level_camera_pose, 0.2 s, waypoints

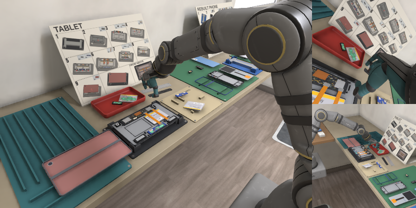R -9 388 632, -1 100 -1, -48 0 88, 34, tips 12 7 93, 12 71 93, 5 37 62. Base. Camera 1303, 2 57 82, 100 -4 0
R498597408499600499452500588034t500500500i500500500m500500500 B500500500

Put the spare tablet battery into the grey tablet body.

R513595398500600500426501568034t500500501
